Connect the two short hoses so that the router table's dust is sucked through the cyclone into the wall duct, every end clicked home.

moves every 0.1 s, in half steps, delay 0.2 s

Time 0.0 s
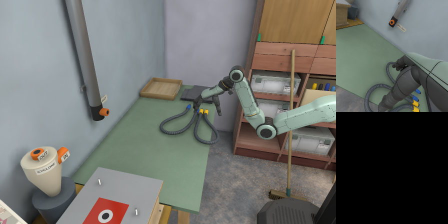C531 R553653505500600500406500533115t519487648i527625649m505626650r484626645e629665480

hold
R500498500
R500492500e500492500
R500484500e500484500
R500476500e500476500
R502470499e502470499
R500462500e500462500
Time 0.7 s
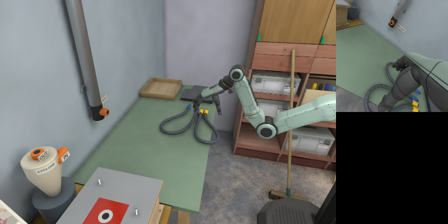C531 R553651505500600500406500533115t519487648i527625649m505626650r484626645e629663480

R500456500e498458501
R500450500e494454502
R500454500e496456502
R500458500e500460500
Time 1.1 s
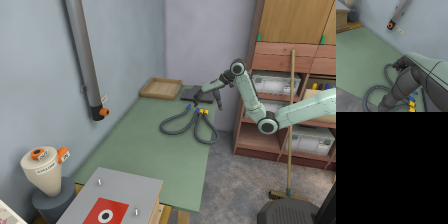C531 R553642505500600500406500533115t519487648i527625649m505626650r484626645e628655481

R500460500e500460500
R500460500e500460500
R500460500e500460500
R500462500e502462499
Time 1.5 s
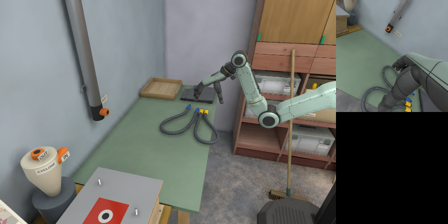C531 R553632505500600500406500533115t519487648i527625649m505626650r484626645e628646481

R500462500e502460499
R500458500e500458500
R500458500e500460500
R500458500e500460500
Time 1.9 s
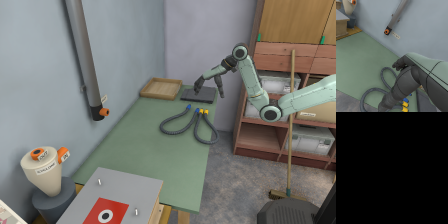C531 R553623505500600500406500533115t519487648i527625649m505626650r484626645e628637481

R500460500e500460500
R500462500e502462499
R500460500e500460500
R500458500e500460500
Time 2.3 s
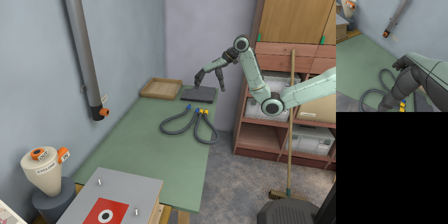C531 R553614505500600500406500533115t519487648i527625649m505626650r484626645e628628481

R500462500e502462499
R502460499e502460499
R502458499e500458500
R500456500e498458501
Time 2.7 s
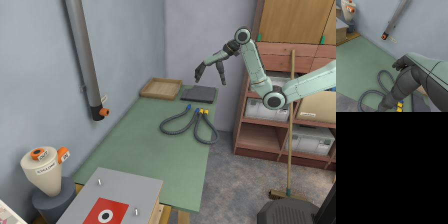C531 R553605505500600500406500533115t519487648i527625649m505626650r484626645e628619481

R500460500e500460500
R500458500e500458500
R500460500e500460500
R500462500e500462500
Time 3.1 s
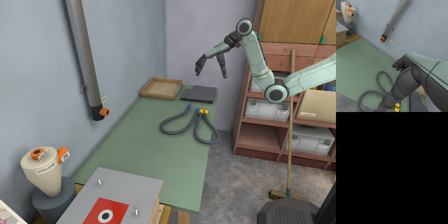C531 R553596505500600500406500533115t519487648i527625649m505626650r484626645e628609481

R500462500e500462500
R500460500e500460500
R500460500e500460500
R500462500e500460500
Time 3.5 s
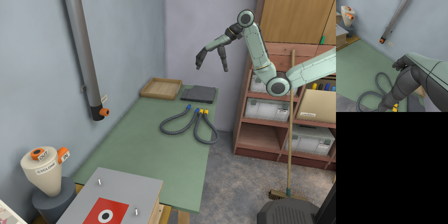C531 R553587505500600500406500533115t519487648i527625649m505626650r484626645e628601481

R500462500e502462499
R500464500e504464498
R500472500e506468498
R500480500e504478498
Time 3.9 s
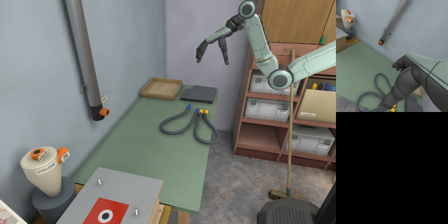C531 R553578505500600500406500533115t519487648i527625649m505626650r484626645e628592481

R500488500e502488499
hold
hold
hold
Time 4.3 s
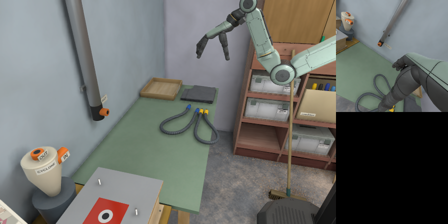C531 R553574505500600500406500533115t519487648i527625649m505626650r484626645e629587480

hold
hold
B504500501
B511500502
B519500502
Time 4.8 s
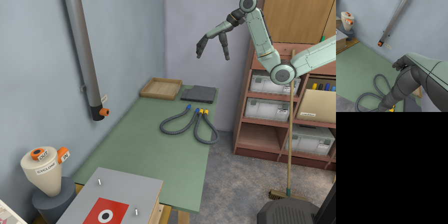C531 R553574505500600500406500533115t519487648i527625649m505626650r484626645e629587480

B526500503
B532500505
B538500506
B544500506
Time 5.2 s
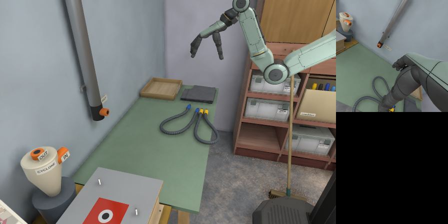C531 R544574507500600500405500533115t519487648i527625649m505626650r484626645e621587482

B549500507
B553501508
B557501509
B560500507
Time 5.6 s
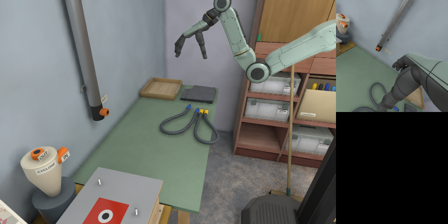C531 R524573510500600500405500531115t519487648i527625649m505626650r484626645e603587487

B561500506
B562501509
R502498499 B562501510
B562501507
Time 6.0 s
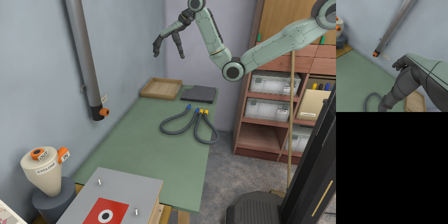C531 R496574514500600500404500528115t519487648i527625649m505626650r484626645e577586492

B560500507
B557500507
B554500508
B550501508
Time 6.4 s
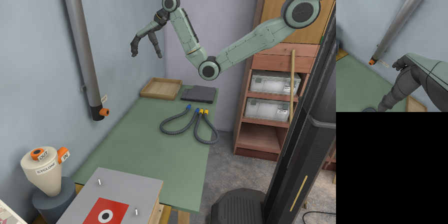C531 R468574517500600500403500526115t519487648i527625649m505626650r484626645e549586497

B545500507
B539500504
B533500504
B527500505
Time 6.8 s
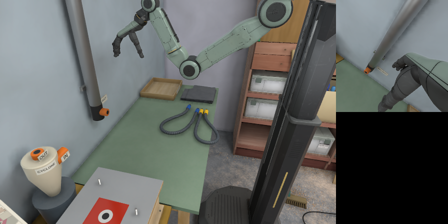C531 R446574518500600500403500524115t519487648i527625649m505626650r484626645e527586501

B521500503
B513500502
B506500501
hold
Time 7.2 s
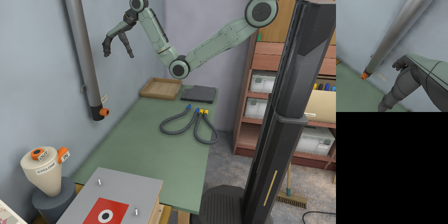C531 R435574519500600500403500523115t519487648i527625649m505626650r484626645e514586503

hold
hold
hold
hold
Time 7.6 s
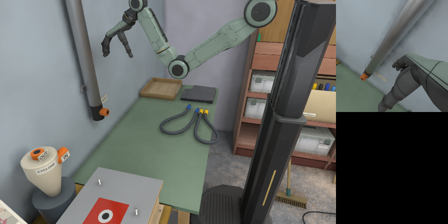C531 R435573519500600500403500523115t519487648i527625649m505626650r484626645e513586503

hold
Ri501500500r500494501
Ri502500500m501500500r500468498
Ri503500500m502500500r501430472
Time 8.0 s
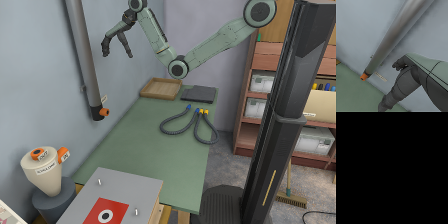C531 R435574519500600500403500523115t519487648i527625649m505626650r484626645e513586503

Rm503500500r503432442
Rr506462442
Rr503490466
hold
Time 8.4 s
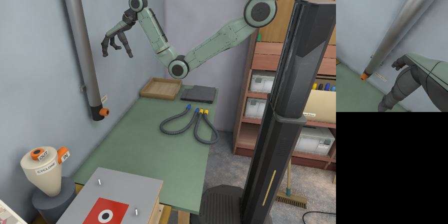C531 R435574519500600500403500523115t519487647i530625649m508626650r487551604e513586503

Rr500499494
R503502501500502500500t500503501i500495501m500497500
R507508506500506500500t500506501i500491501m500494500
R515518511502514499500t500509501i500489500m500491500
